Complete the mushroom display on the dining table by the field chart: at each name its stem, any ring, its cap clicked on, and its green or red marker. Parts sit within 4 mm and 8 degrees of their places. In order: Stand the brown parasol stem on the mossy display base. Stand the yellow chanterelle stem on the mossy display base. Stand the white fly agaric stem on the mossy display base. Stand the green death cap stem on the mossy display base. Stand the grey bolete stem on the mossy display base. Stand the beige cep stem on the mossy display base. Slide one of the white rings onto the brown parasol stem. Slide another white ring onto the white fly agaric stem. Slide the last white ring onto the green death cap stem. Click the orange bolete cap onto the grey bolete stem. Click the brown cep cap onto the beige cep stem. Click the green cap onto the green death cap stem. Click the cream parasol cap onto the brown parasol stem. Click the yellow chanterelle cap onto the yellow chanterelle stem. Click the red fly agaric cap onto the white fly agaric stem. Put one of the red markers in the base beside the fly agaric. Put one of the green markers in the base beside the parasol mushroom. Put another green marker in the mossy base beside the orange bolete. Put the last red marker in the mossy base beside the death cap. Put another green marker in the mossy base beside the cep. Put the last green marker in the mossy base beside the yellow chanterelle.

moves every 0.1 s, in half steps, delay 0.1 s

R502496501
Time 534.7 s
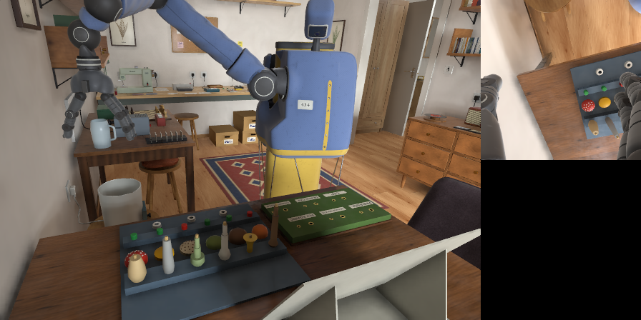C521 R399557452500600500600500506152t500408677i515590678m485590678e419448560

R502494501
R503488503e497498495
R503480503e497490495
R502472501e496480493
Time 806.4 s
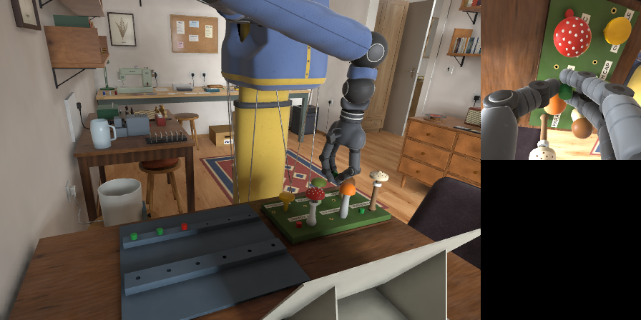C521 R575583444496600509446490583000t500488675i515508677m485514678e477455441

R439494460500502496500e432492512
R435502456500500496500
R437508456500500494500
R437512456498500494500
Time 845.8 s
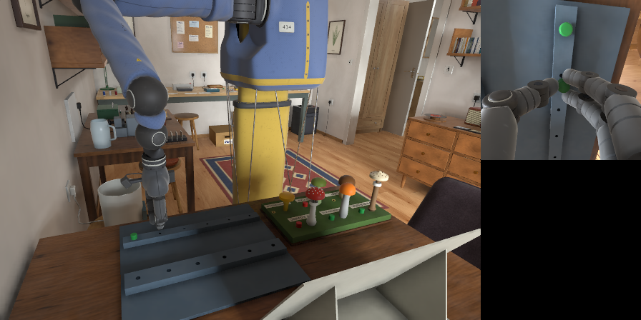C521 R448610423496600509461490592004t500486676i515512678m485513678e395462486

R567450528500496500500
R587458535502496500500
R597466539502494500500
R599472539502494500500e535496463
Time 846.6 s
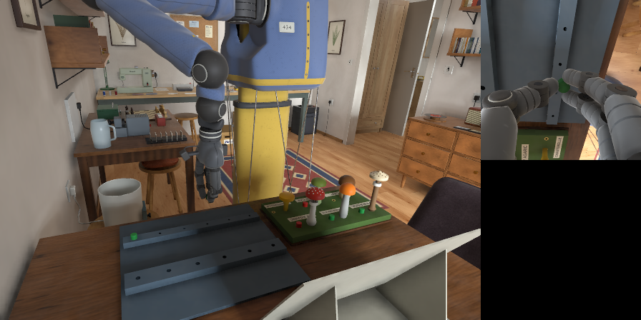C521 R487597438495599509454490588004t500486676i515512678m485513678e407459474

R599482541500494500500e553500456
R599482541502494500500e559502454
R597484541502494500500e563500454
R599482541500492498500e565500456
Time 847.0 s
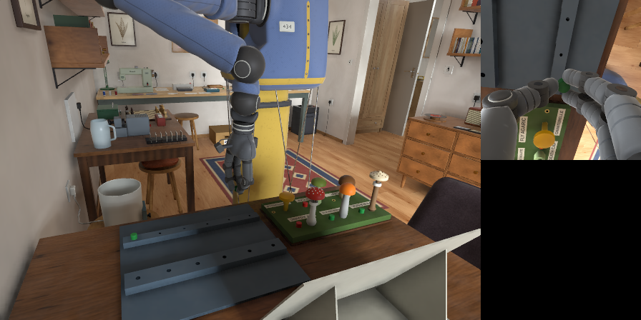C521 R508594446494599509450490586004t500486676i515512678m485513678e421458464

R599482541500492498500
R599482541502492500500
R599482541502494500500
R599484541500494500500e583504460
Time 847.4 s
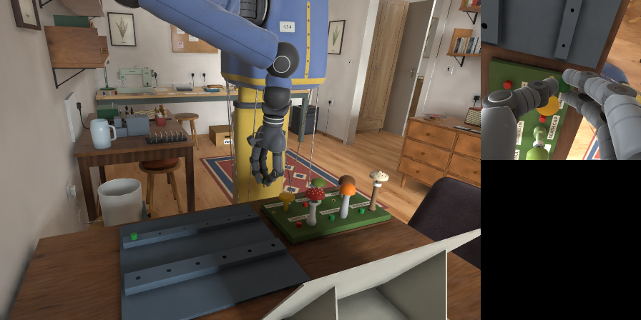C521 R530591454494599508445490583004t500486676i515512678m485513678e438459454

R599484541500494500500e593500459
R599484541500492500500e595502463
R597484541502492500500e589506469
R599480541502494498500e597498471
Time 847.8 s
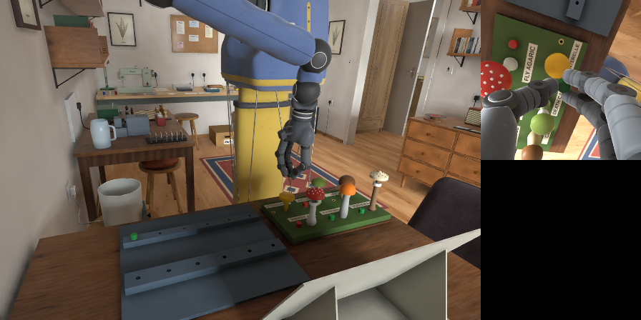C521 R551587463493599508441490580004t500486676i515512678m485513678e459459445

R599488543500494500500
R599488541500494500500
R601492539500496498500e606502483
R597500539500496498500
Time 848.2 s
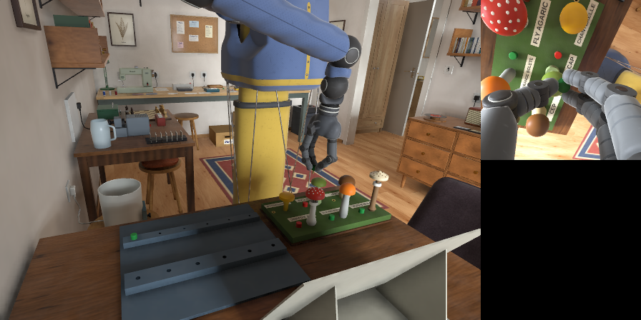C521 R573586471493599508438490578004t500486676i515512678m485513678e483459440

R591510537500496500500
R577524534500496500500e600498497
R553542522e572504500
R528556511500498498500e532528501
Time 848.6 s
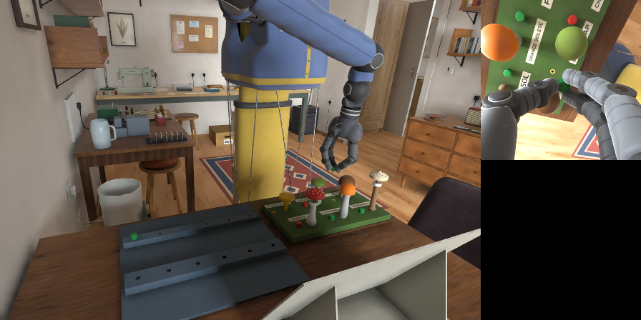C521 R590591477493599508436489576004t500486676i515512678m485513678e504459439

R506578506e512558504
R500582502e506564506
R502576504e498574508
R506558506
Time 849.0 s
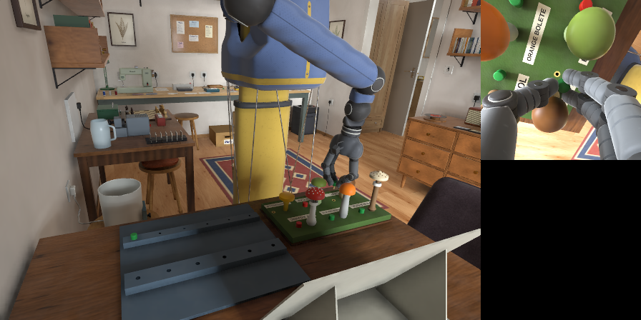C521 R591608478493599509435489575004t500486676i515512678m485513678e507472440

R508536506
R506520504
R502508504
hold
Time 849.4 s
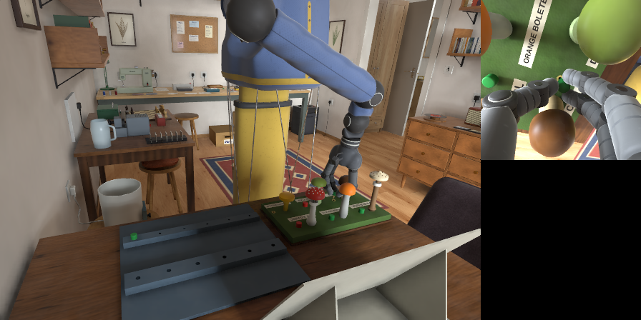C521 R592614479493599508435489576004t500486676i515512678m485513678e508477441

R500498502
hold
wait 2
R502498502
R506500502
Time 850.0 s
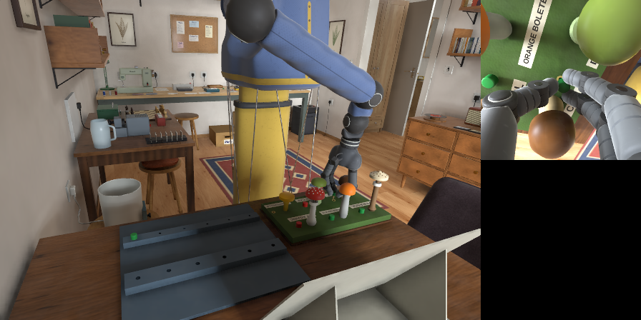C521 R592614479493599508435489576004t500486676i515512678m485513678e508477441

R506502504
R504502504
R500504502
R500506502
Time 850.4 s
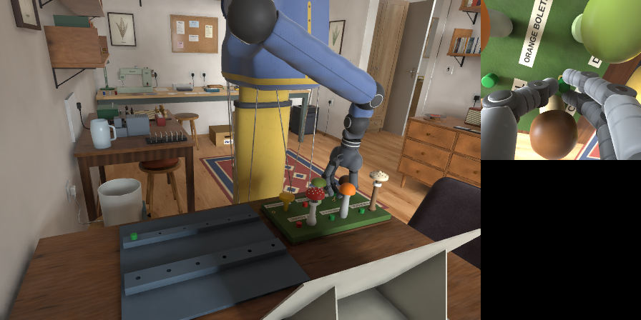C521 R593615479493599508435489576004t500486676i515512678m485513678e508478441

R500508502
R502508504
R500508504
R500508502
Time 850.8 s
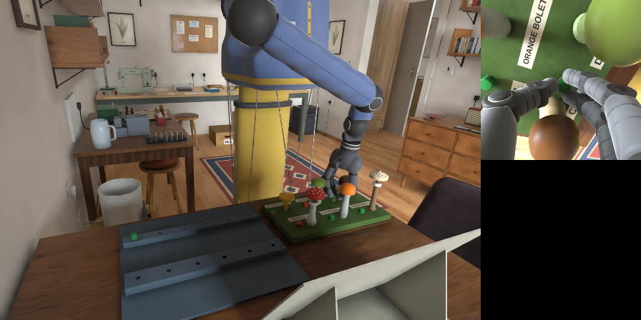C521 R593617479493599508435489576004t500486676i515512678m485513678e509480442

R500506502
hold
hold
hold
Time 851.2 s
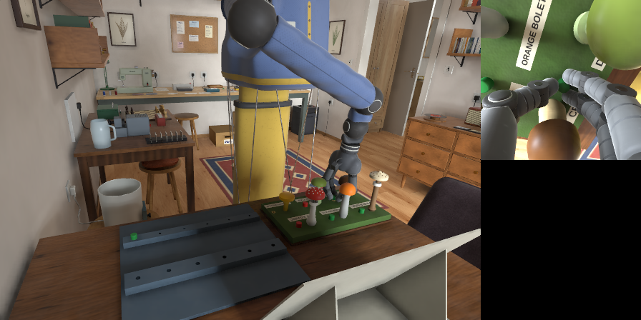C521 R593618479493599508435489576004t500486676i515512678m485513678e509481442

Rt500504498i500498499m500496498
Rt500501500i500499500m500499500
Rt500498500i500502500m500502500
Rt500497500i500503500m500503500
Rt500496500i500504500m500504500
Rt500492500i500509500m500508500
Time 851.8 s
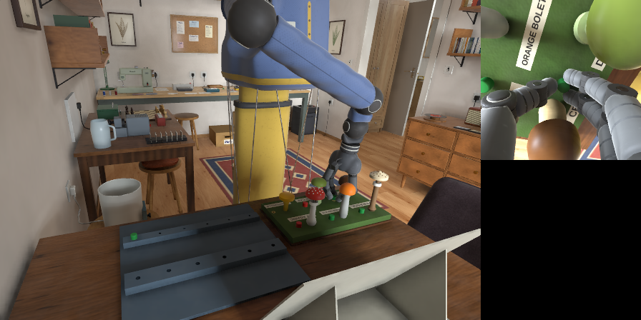C521 R593618479493599508435489576009t500483677i515514678m485515678e509481442

Rt500487500i500514500m500514500
Rm500511500
Rt500494500
hold
